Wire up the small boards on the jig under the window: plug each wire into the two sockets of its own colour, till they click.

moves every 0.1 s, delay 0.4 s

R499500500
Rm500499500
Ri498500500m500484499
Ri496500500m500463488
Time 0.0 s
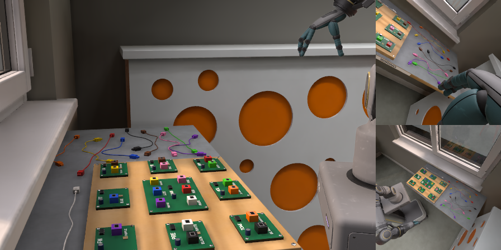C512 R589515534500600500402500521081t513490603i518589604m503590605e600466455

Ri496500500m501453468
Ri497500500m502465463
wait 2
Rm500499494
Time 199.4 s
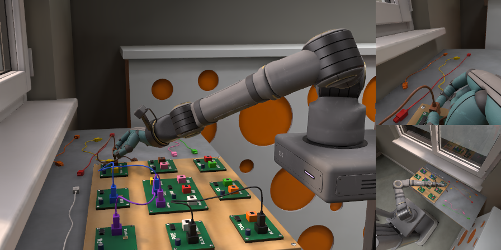C512 R457571487422561488480493598003t515527590i516549592m506538553e565512439

R539489510498502498500
R544494512498502498500
R547498513498503498500
R547501512498503498500
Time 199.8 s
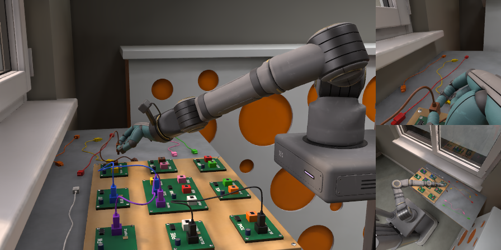C512 R460567488422561488480493598003t515527590i516549592m506538553e567510439

R541505511t500505498i501495497
R533509509499502498500t500506498i501494497
R521514506t500503499i500496498
R512515504
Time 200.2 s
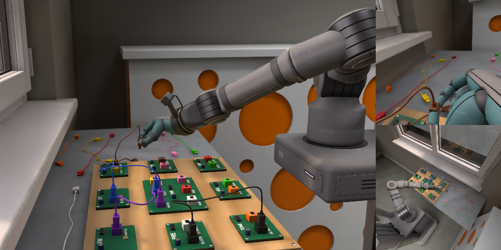C512 R473565491423563489482496598003t515527590i516549592m506538553e575504438

R505512502
hold
hold
hold
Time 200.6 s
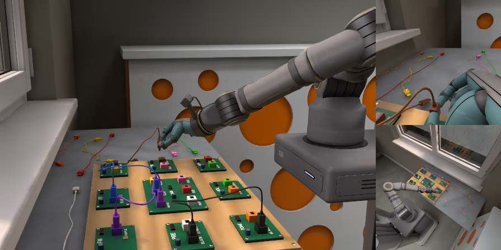C512 R483568494424564490484497599003t515527590i515549591m506538553e583503437

hold
hold
hold
hold
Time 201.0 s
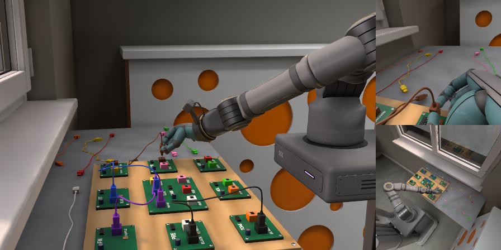C512 R484570494424564490484497599003t515527590i515549591m506538553e583505437

hold
hold
hold
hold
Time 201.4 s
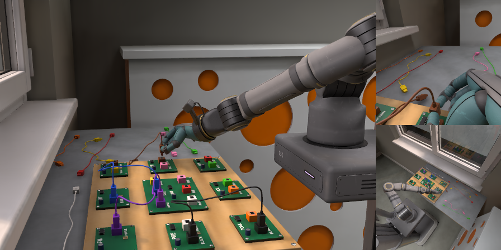C512 R484570494424564490484497599003t515527590i515549591m506538553e583505437

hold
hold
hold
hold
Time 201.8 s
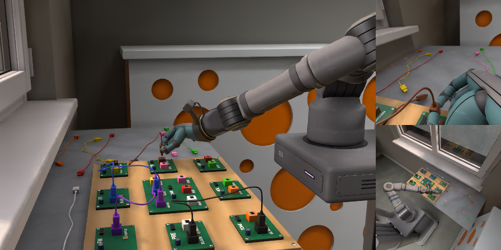C512 R484570494424564490484497599003t515527590i515549591m506538553e583505437

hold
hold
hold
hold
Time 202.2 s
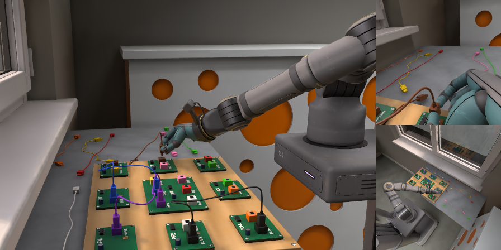C512 R484570494424564490484497599003t515527590i515549591m506538553e583505437

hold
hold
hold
R499502500500499501500
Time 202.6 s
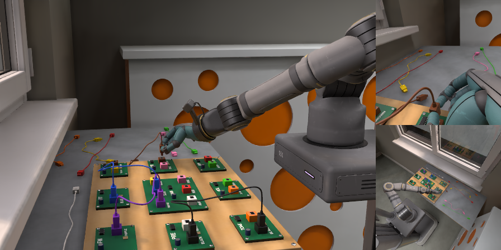C512 R484570494424564490484497599003t515527590i515549591m506538553e583505437

R499504500501498501500
R499505500
R500505500
R500504500501499501500
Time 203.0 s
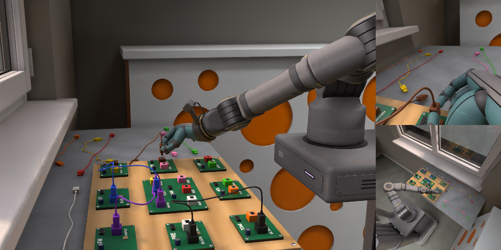C512 R484570494424564490484497599003t515527590i515549591m506538553e583505437

R500504500
hold
R499502501500500500500
hold
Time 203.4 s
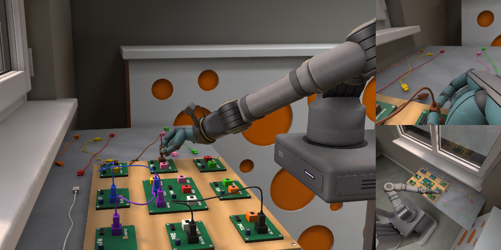C512 R484572494423563489483496598003t515527590i515549591m506538553e583507436

Rt500505498i501495497
Rt500506498i501494497
Rt500507497i501493496
Rt501510496i502491495
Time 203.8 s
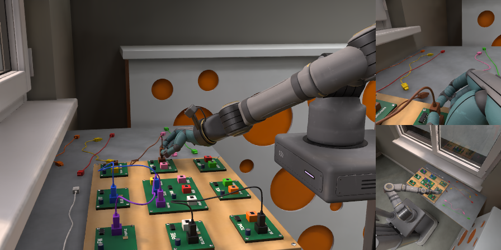C512 R484572494423563489482495598003t515527590i515549591m506538553e583509435

Rt501516491i503485490m500500501
R499501501t502519489i504483487
R499502501502499500500t502520489i503482487m500501500
R499504501504497500500m500500499
R499505501505496500500t502520488i504482487
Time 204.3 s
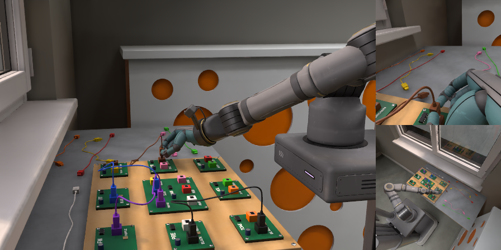C512 R484573494423563489482495598003t515527590i515548591m506538553e583509435

R499506501506495501500
R499506501505496501500
R499507501505496501500
R499508501
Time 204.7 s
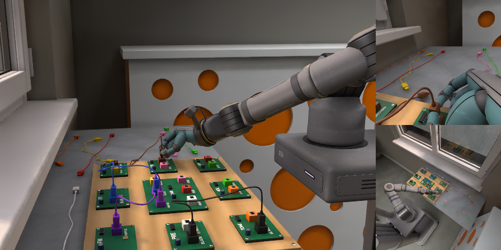C512 R484573493423563489481494598003t515527590i516548591m506538553e583510435

R498509501
R498508501501499499500
R498508501
R498509501
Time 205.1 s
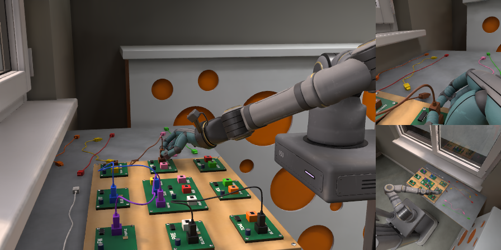C512 R484573494423562489477489597003t516527590i515548591m506538553e585515434

R499510501
R499511501
R498512501
hold
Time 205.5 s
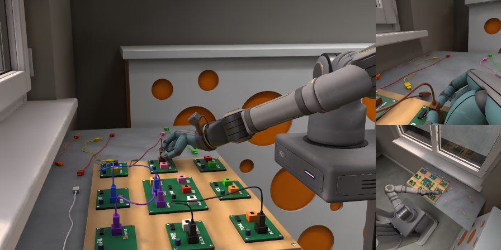C512 R484574494423563489476487596003t517527590i515548591m506538553e585517434

hold
hold
hold
R499504499t498510496i502490495
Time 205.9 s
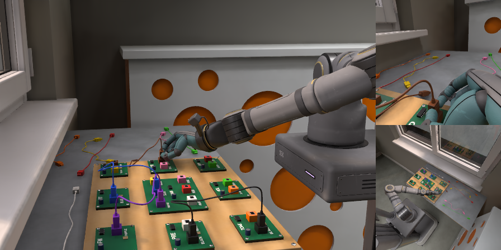C512 R484575494423563489476487596003t519528590i515549591m506538553e585517434

R499499499500500499500t499500500i500499500
R499498499499500500500t500499500i500501500
Rt499498500i499502500
Rt500497500i500502500
R500498500
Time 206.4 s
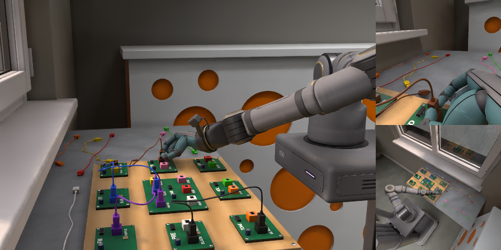C512 R484575494423563489476487596003t520528589i516549591m506538553e585518433

R503496501t500499500
R507492501t500501500
R512486502t500501500
R516481503
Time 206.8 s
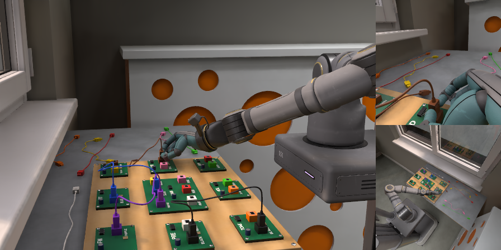C512 R484575493423563489476488596007t520525589i515551591m506538553e585516434

R516479503t499500500i499501499m500500501
R515481504t497500501i499502500m500499505
R510487503t496500501
Rm500500505
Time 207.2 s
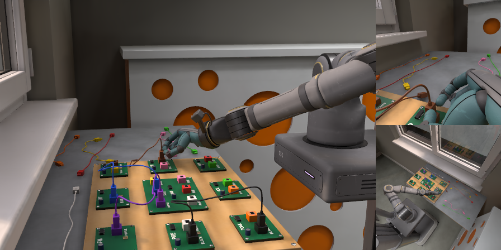C512 R486572493423563488476488596006t520525589i515551591m506538553e587515434

Rm500500505
Rt499500500m500500504
Rm500500503
hold
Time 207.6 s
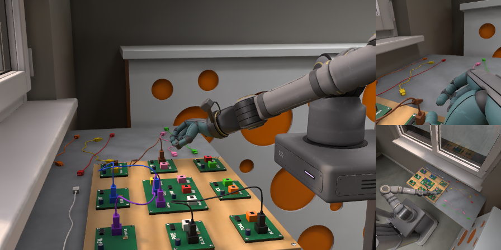C512 R491567494423563488476488596007t517525590i515553591m506537557e592509435

hold
hold
R499500501t499500500
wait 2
R499492501t500497500i500503500
R499482501501499499500
R499467501503496496500
R498456501506493493500
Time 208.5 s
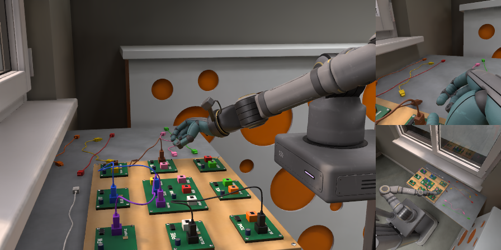C512 R491567494423563489476488596007t515525590i515553591m506537562e593508435

R496451501509489489500
R493453501511487486500
R484463502513485484500
R473473501513484484500
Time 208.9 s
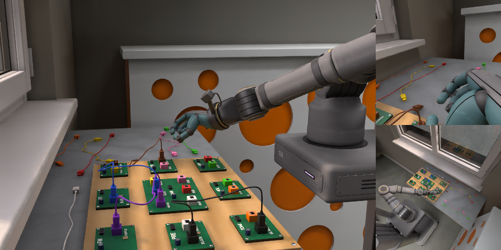C512 R491561494424564488474487596011t515523590i515556591m506537562e593504437

R463483501514484484500
R457490500513484484500
R454495500514484484500
R453497499513483484500
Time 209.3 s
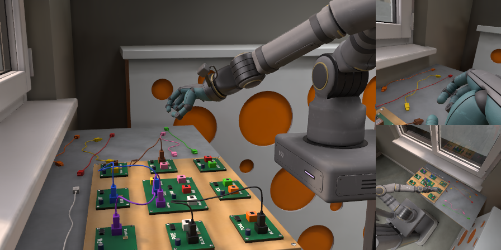C512 R489548494436576486459481589011t515523590i515556591m506537562e595486447

R453498499513483484500
R453497498513483485500e454484549
R453496498513483485500e455491547
R453495498513483485500
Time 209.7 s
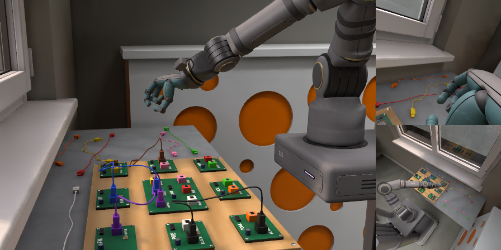C512 R477546494452587489441478578011t515523590i515556591m506537562e584475458

R453495499512484485500
R455497500512484484500
R465499506512484484500
R478500512513483484500
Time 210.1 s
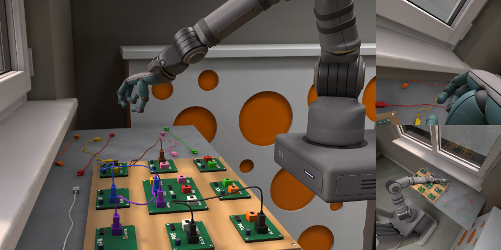C512 R464546493469595495425479563011t515523590i515556591m506537562e569470471

R498500517513483484500
R516500519513483484500
R529501518513483484500
R535503517513483483500
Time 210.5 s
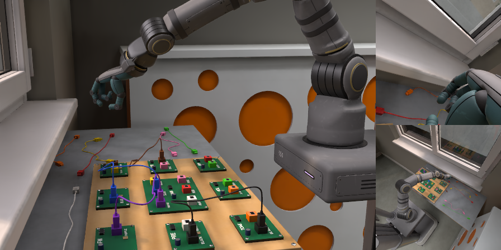C512 R451545494485599505413485547011t515523590i515556591m506537562e556472480

R533511515513483483500
R528520513514484483500
R518531509514484483500
R510540505514484484500
